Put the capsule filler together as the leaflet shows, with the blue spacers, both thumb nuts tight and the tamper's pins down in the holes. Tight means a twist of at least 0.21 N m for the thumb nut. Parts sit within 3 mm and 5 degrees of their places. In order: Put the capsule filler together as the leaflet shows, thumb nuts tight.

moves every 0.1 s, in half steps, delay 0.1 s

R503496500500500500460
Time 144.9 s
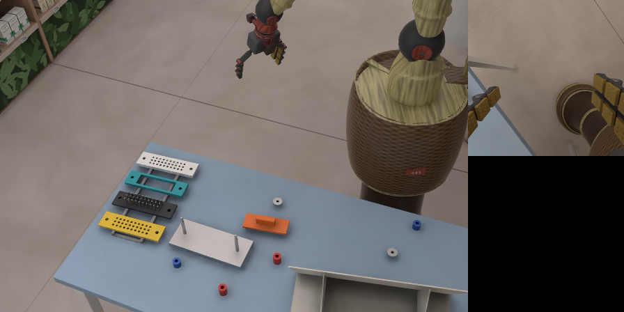C546 R493806642483595525585501553132e577666610

R495488491494506497460
R483476480486512494460
R471464467480518491500
R465460461478520488460
R461454457475520488460
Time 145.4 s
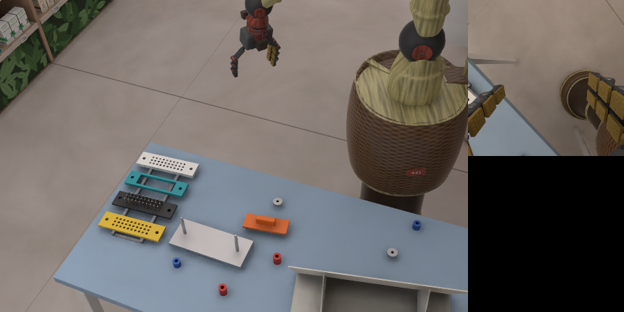C546 R488801637490598517590502544118e574665611

R461452454472522488461
R461450454472524488500
R461450454472524488500
R460450453471524487500
R460452453471524487500
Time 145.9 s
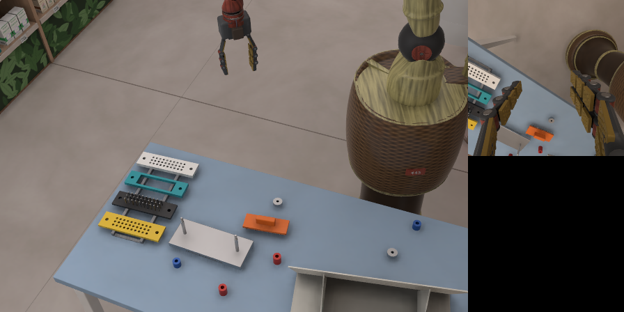C546 R478789625502600494597499523074e566666612

R458452454472524488500
R460450455472524488500
R461450454472524488500
R461450454472524488500
R461450454469524488500
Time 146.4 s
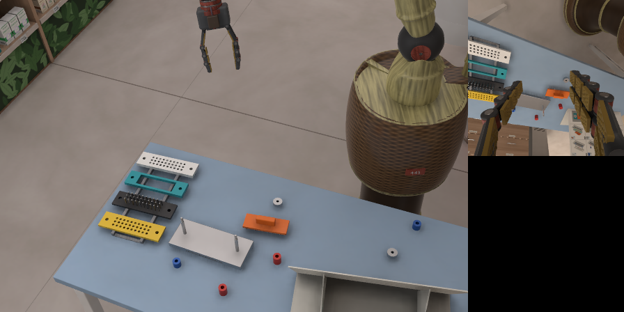C546 R466777613510594468600491503074e556670615

R458450454469524488500
R460450455472524488500
R461452457475522488500
R467456460476520490500
R472462466478518491500
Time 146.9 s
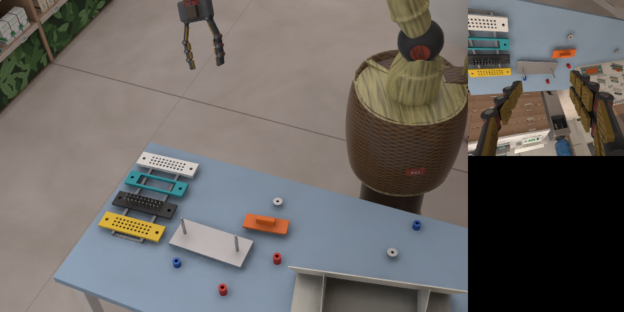C546 R454763600510581443596477485074e546676618

R482474476485514495500
R495486489
R501494496497502500500
hold
hold
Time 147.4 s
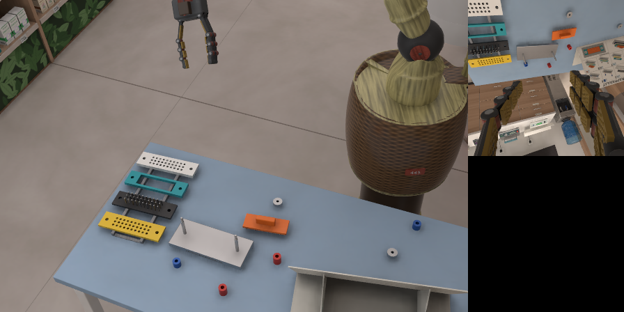C546 R452760597509577436594473480074e545677619

R510508496503498500500
R523524486506496500500
R539542474511494500500
R552556467514492500500
R559564463516490499500
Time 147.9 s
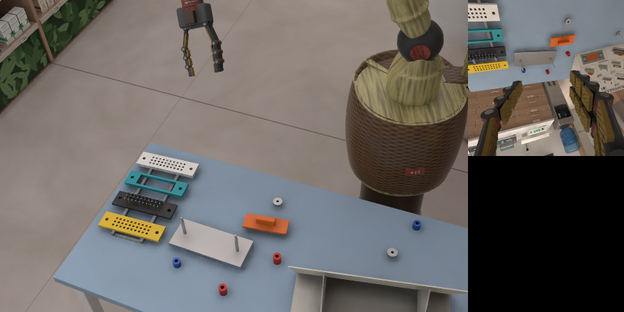C546 R457767594511580441595474482074e546676617

R560568462517490500500
R559570463517490500500
R560570464518490499500
R557568464518490499500
R556564466516492499500
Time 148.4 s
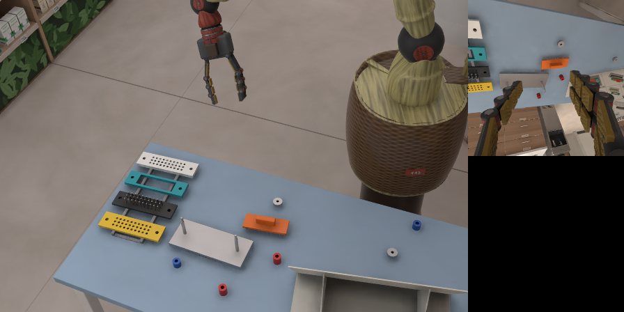C546 R472787584516588455596476487074e551673609

R549554473513492499500
R537540481511494500500
R523522489
R511506497
hold
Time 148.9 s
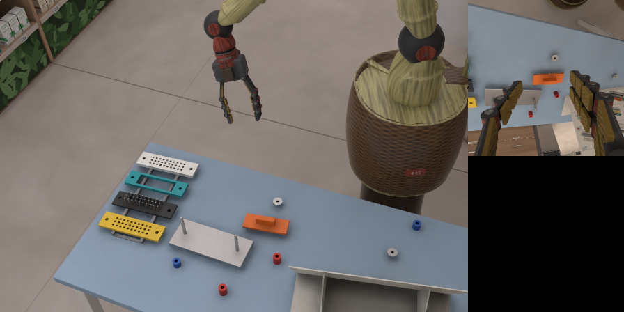C546 R481799578518592465597477489074e554673603

hold
hold
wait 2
R504494501
hold
hold
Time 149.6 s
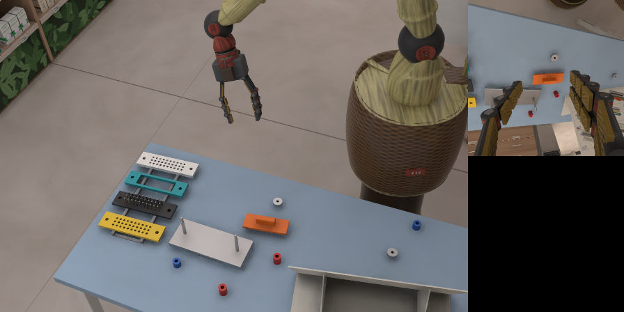C546 R481799578518592464597477489074e554673603

hold
hold
B498497500
B495491500
B492485500
B490479500
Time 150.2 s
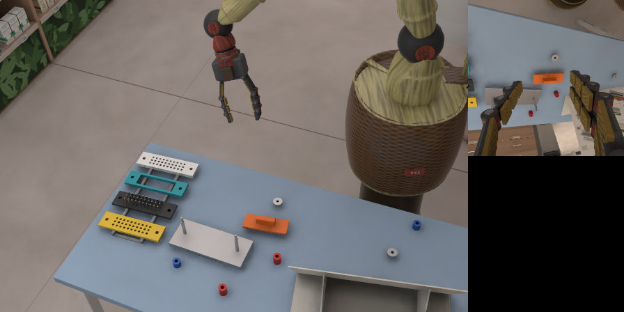C546 R481798578518592465597477489074e552673604

B487473500
B484469500
B482466501
B482464501
B482463500
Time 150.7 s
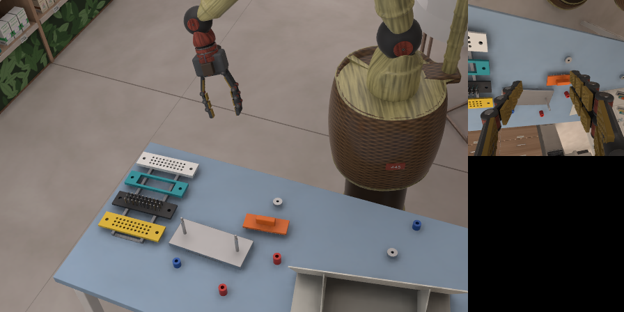C546 R465799586518592464597477489074e537673611

B481464500
B482466500
B484468500
B486472500
B488477500
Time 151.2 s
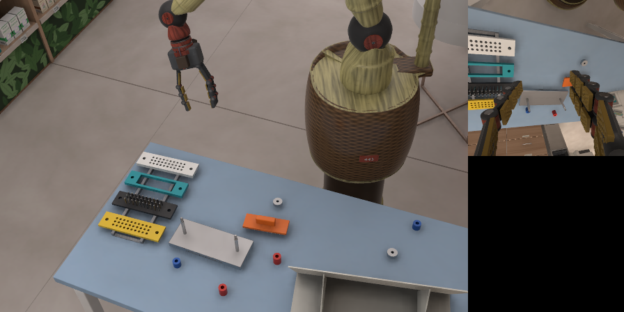C546 R446798595518592464597477490074e519672620

B491483500
B494489500
hold
hold
hold
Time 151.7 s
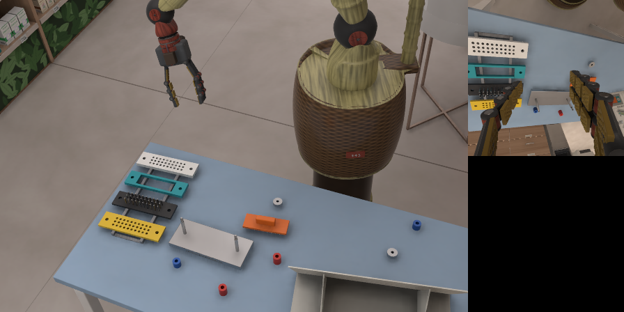C546 R439798599518592464597477490074e512672624

hold
hold
hold
hold
hold
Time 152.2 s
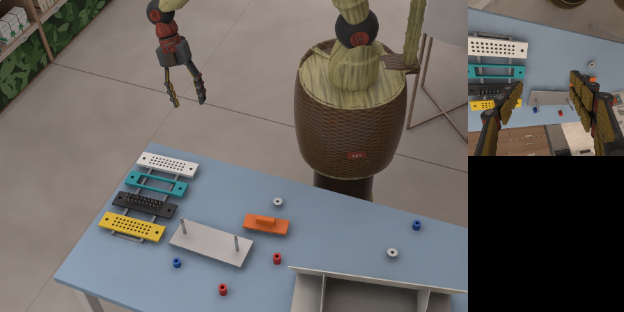C546 R439799599518592464597477490074e511673624

hold
R490510487
R476524473500498500500
R471532467499486504500
R471532467497472508500
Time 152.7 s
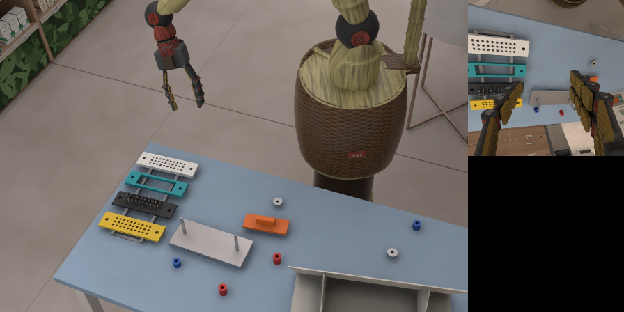C546 R436801596519592465597477490074e508675623

R471532464497464511500
R470536463498464513500
R467538460498464513500
R463540458500464514500
R460542458500466514500
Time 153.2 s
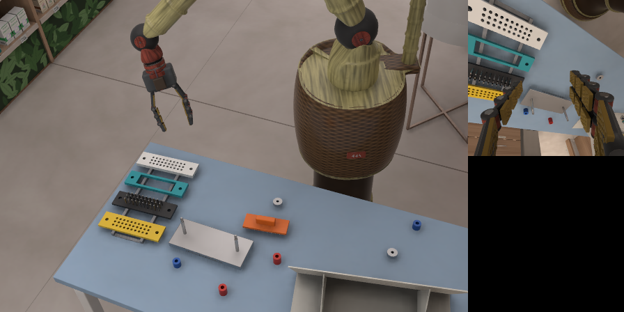C546 R427811586521593469597485521074e497684616

R463542458501466513500
R464542460501466513500
R463540458503466514500
R463542458503466514500
R463540458503464514500
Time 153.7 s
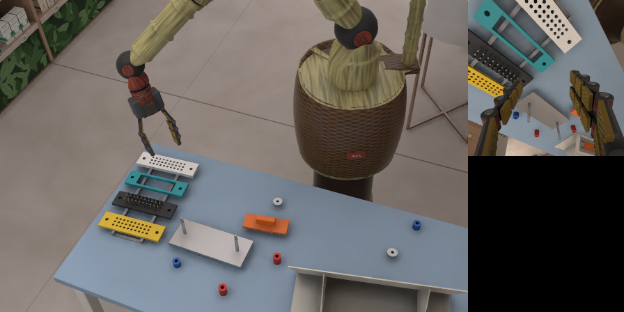C546 R416824574519596478586494551074e487696607

R461542460504464516500
R461540460507466516500
R463542458507468516500
R464540460505466514500
R465538464507466516500
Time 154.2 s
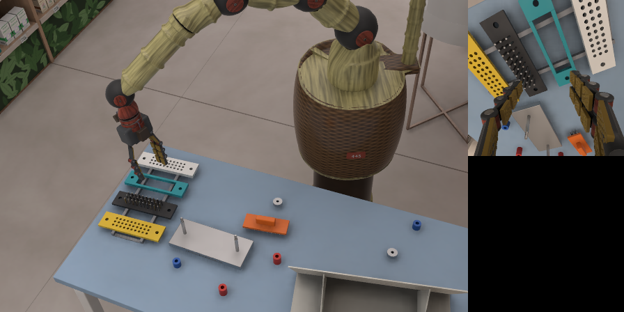C546 R405836562513598488565500576074e481709596

R468536467507468516500
R474534473507470516500
R479534476507472513500
R482534481505480511500
R488534487504488507500
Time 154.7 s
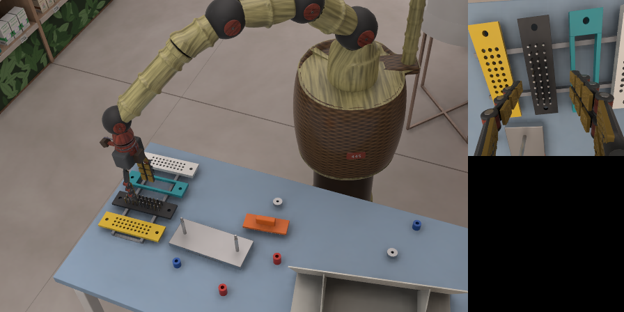C546 R396847552503600499537500593074e477722586

R493520493503494506500
hold
hold
hold
hold
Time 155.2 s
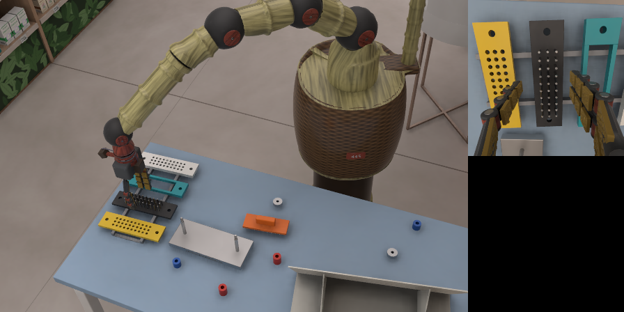C546 R395852550500600500534500594074e477725585

hold
R500498503
R501498504
hold
hold
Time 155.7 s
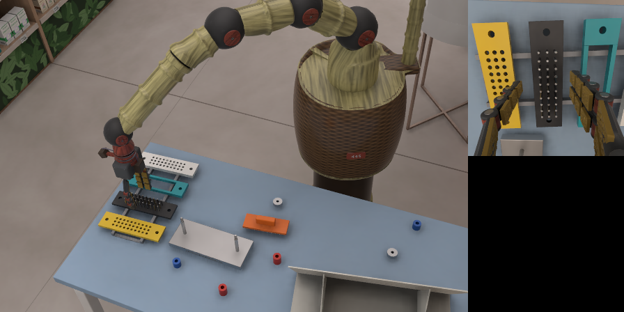C546 R395852550500600500534500594074e477725585

hold
hold
R506508503
R510520504
R510532504
R506534503
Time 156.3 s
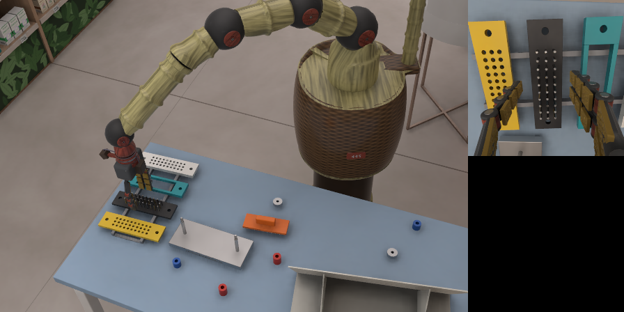C546 R395854551500600500534500594074e477726585

R503528503
R503518503500502500475
R501506501
R503502503
R503498503
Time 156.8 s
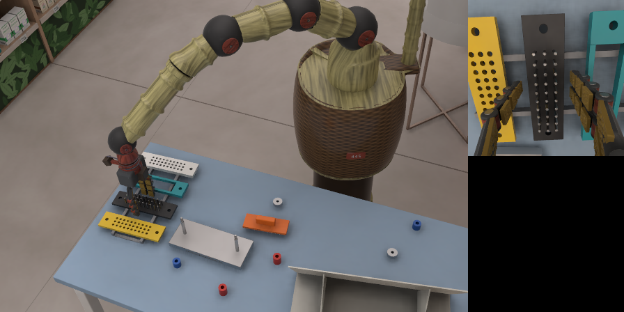C546 R396862551500600501535499594074e475731584

hold
hold
hold
R506474500
R514450497499500501493
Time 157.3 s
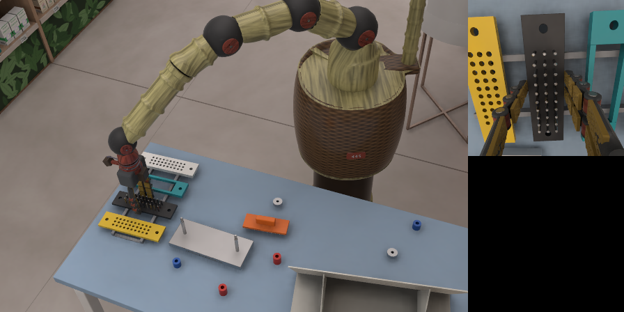C546 R396862551500600501535499594056e475731584

R533428488
R558422480499502499500
R577432470500504497500
R586450465501504499500
R591464462
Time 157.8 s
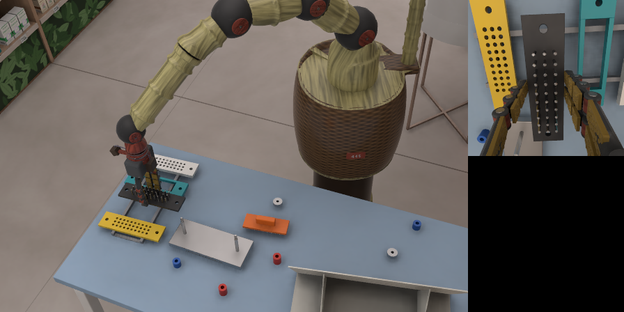C546 R407847547499600499536501593056e484714584

R593468461500502497500
R594468462500504497500
R595468464
R595468464499502499500
R594468462499502499500
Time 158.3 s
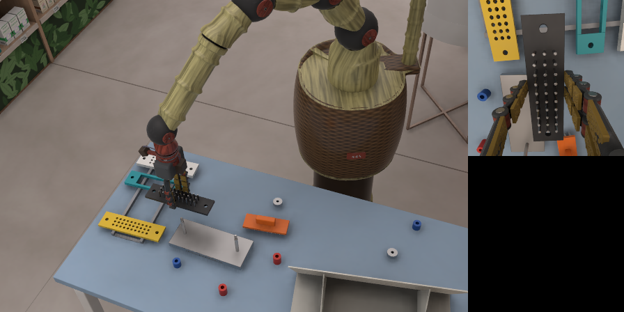C546 R431839536499600500539500592056e498700579

R593472464500504497500
R587480466
R566494473
R543504484500502500500
R520506495
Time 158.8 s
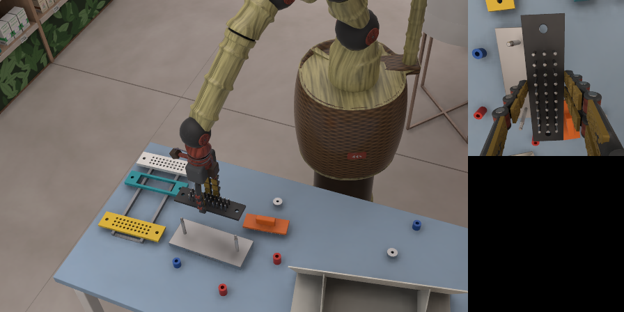C546 R453834526500600500541500591056e511691575

hold
hold
R503494503
R504494501
hold
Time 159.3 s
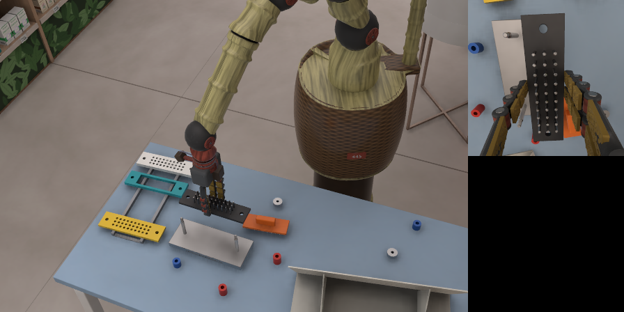C546 R456836525500600500541500591056e512691574

R503494500
R503494500
hold
R503494503
hold
hold
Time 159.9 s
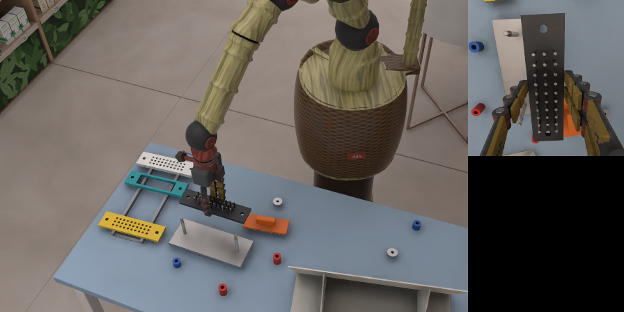C546 R456836525500600500541500591056e512691574

R496498487
R489500469
R483502453
R481504446
R484500454
R489498469497500500500
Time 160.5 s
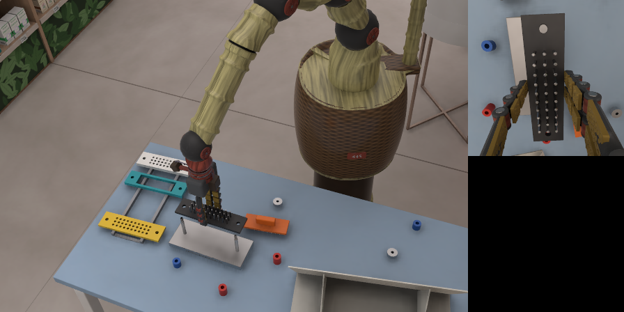C546 R452837516500600501541499591056e510697569

R496496487
hold
hold
hold
hold
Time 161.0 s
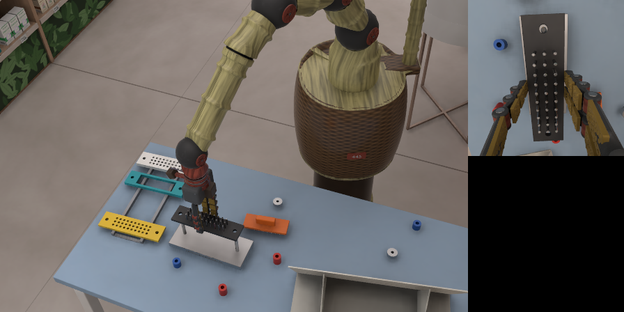C546 R451837512500600499541500591056e509699567

hold
hold
hold
hold
R500502503
R500508503
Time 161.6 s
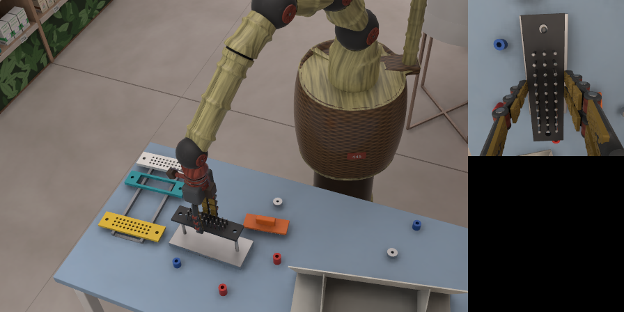C546 R451838511500600500541500591056e509699567

R501516501
R503520503
R503526503
R501530501
R503532503
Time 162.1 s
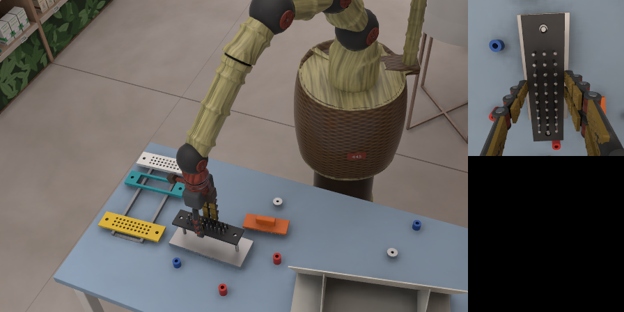C546 R450843511500600500541500591056e507702565

R503534503
R501540501
R501534501
R503532503
R503528503
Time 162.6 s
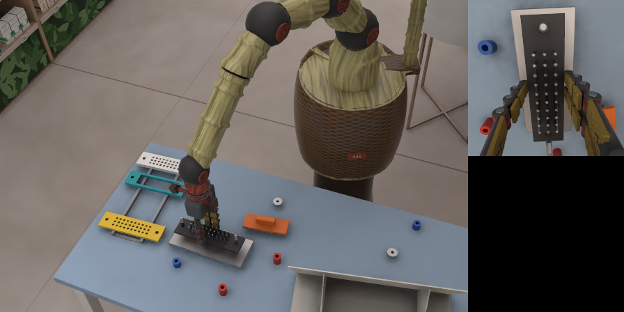C546 R450854511501600500541500591056e504709562

R503522503
R501510501
hold
hold
hold
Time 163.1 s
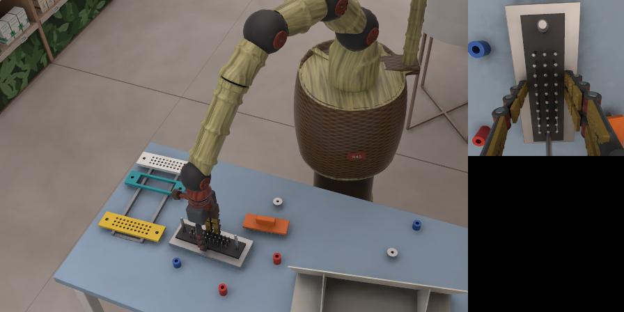C546 R450860511500600500541500591056e503713561

hold
R501498501500500500512
R501500501
hold
hold
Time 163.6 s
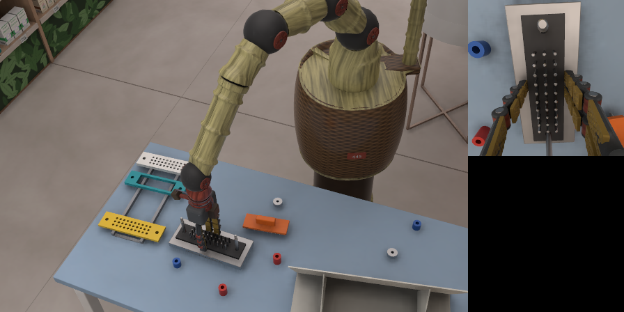C546 R450860511500600500541500591062e503713561

hold
R503496503
hold
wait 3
R503472503
R503442503
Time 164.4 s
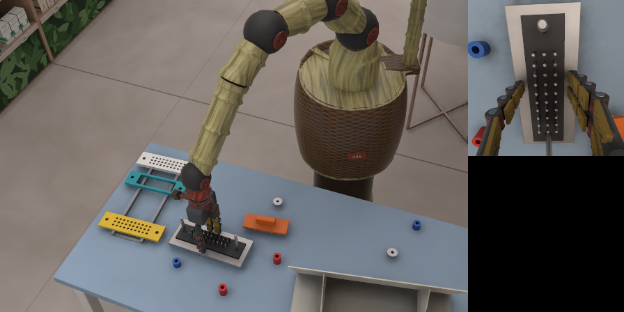C546 R450860511500600500541500591068e503713561

R508410503
R521398505500500500474
R549408505
R579432507501502499500
R600466506
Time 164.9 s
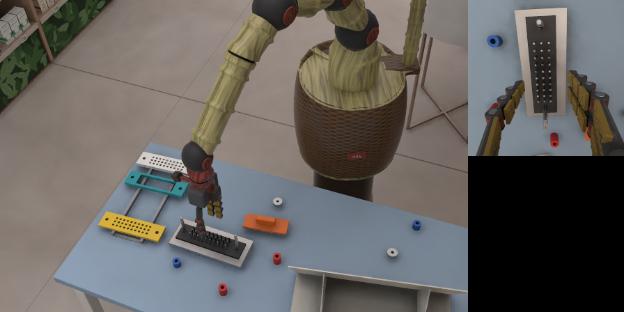C546 R455840512500600499541501591068e511698566

R612490506
R614506509
R614506509
R616508511
R616508511
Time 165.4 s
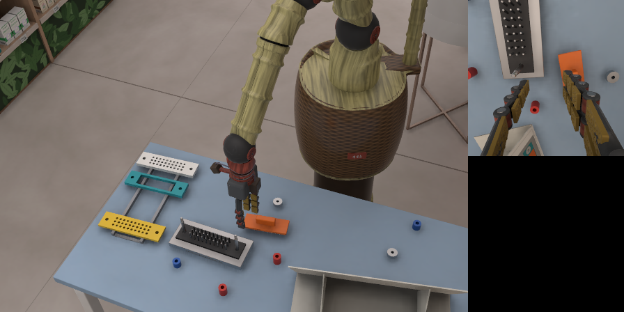C546 R484837513499600500542501591049e526688568

R613508511
R613508511501502499500
R613506508
R613508508
R614508509499500499500
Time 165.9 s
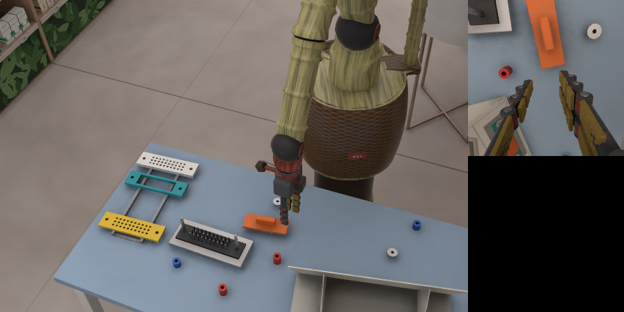C546 R514840515499600500543500590042e541683567

R614508509
R614508509
R613508508
R613508508500502497500
R612508509
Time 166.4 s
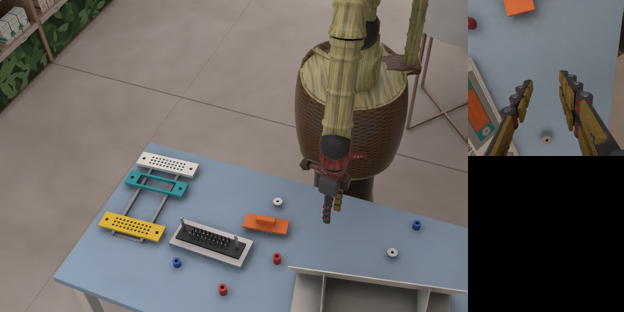C546 R547843517499600500543500590042e560681566

R612508509
R613508508
R613508508
R612508509
R610510508500502497500
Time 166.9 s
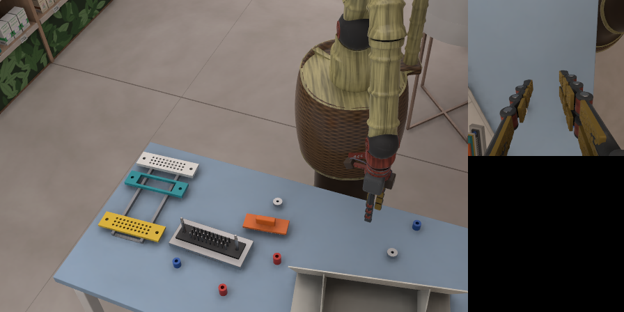C546 R578846519499600500544500590042e577682565

R606514506
R588520507
R566528506
R542536504
R525538503
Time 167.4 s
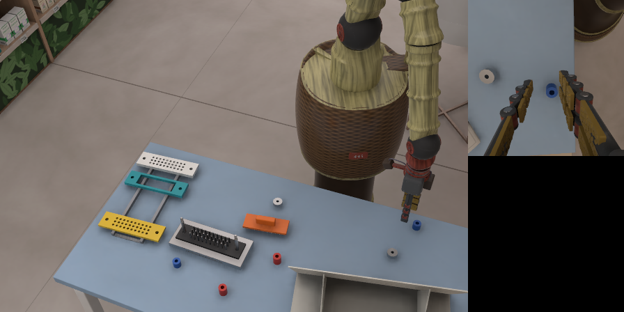C546 R601851520499600500545500589042e589686562

R511524500
R501506501499500499500
R499496501
hold
hold
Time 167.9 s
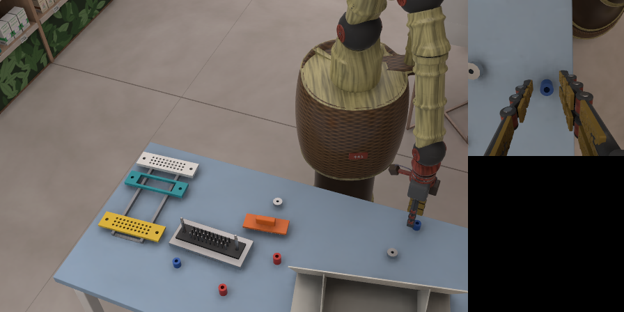C546 R604857520500600500545500589042e592691559

hold
R497498500
R496498501
hold
hold
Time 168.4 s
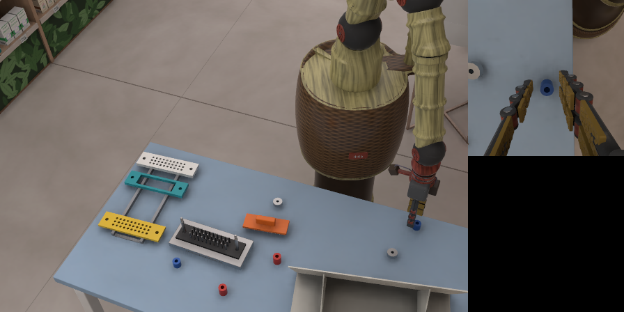C546 R604857520500600500545500589042e592691559

hold
R506496497
R514494495
R516496493500498500500
R514498495
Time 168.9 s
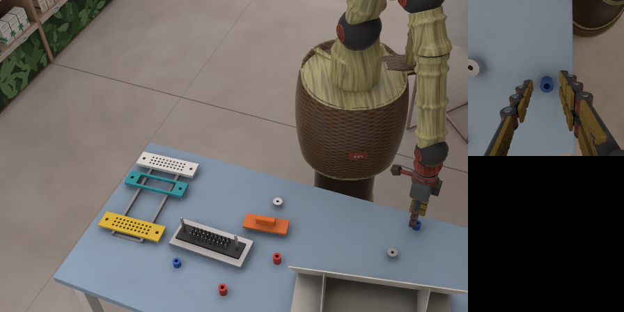C546 R606857519500600500545500589042e592691559

hold
R501498501
hold
hold
hold
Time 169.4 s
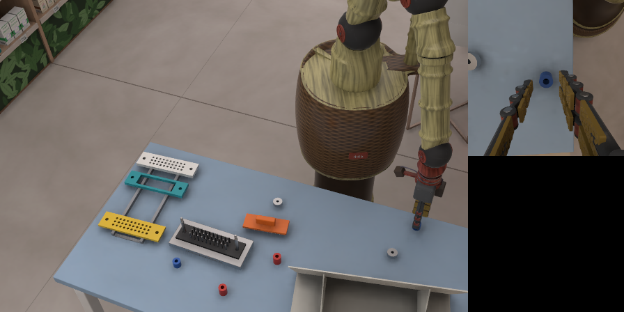C546 R608857519500600500544500590042e594692559

hold
R497510503
R497524503
R499528501
R499522501500500500475
R499514504
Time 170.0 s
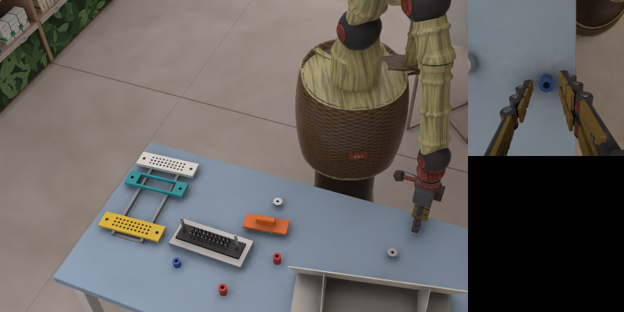C546 R608863519500600500544500590042e595696556

R497506503
hold
hold
hold
hold
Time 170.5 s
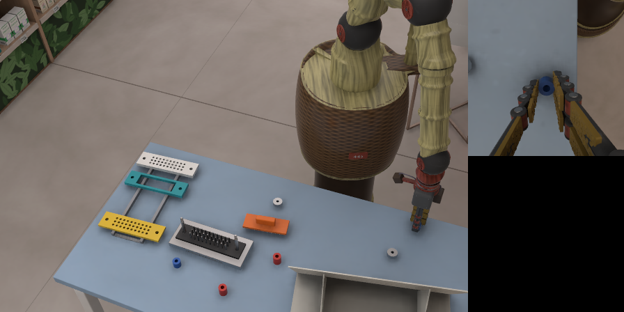C546 R608864519500600500544500590022e595697555

R490474501
R475452500499500499494
R445444495
R415450493500498500500
R397460488
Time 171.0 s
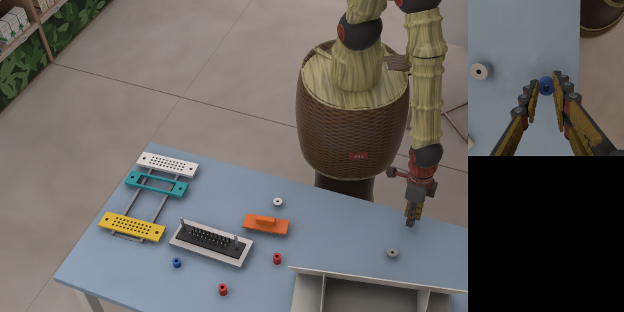C546 R600855518501600499544500590022e590691559

R393470487
R393478487
R393478487
R391478488
R391478488
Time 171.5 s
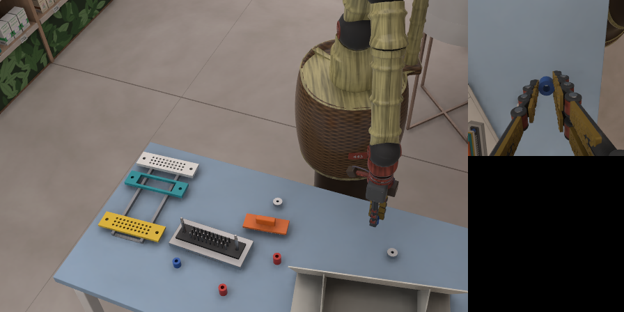C546 R568848514501600500543500590022e569685561

R390478487
R390478484500498503500
R390478487
R390478487
R391478485
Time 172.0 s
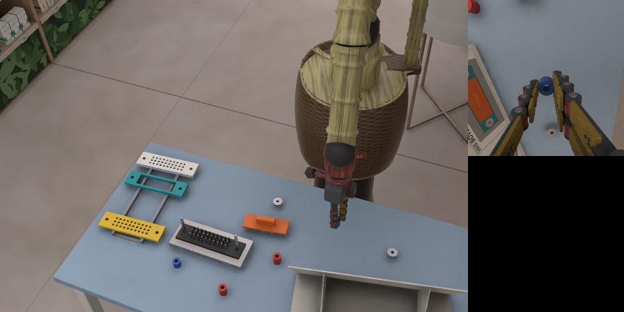C546 R542843510501600500542500591022e556684563

R393478487501500501500
R393478487
R391478485
R391478485500498503500
R393478487
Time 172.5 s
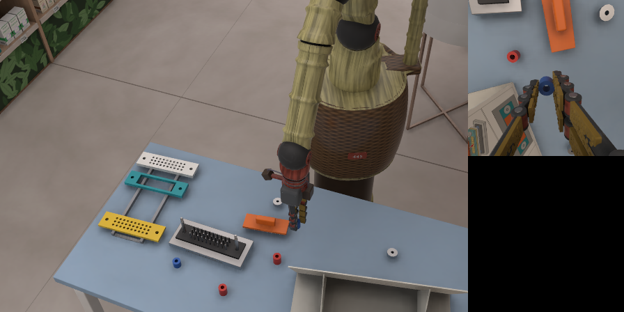C546 R513838506501600500542500591022e542685564

R394478488
R393478487
R394480485
R400480485
R418486490
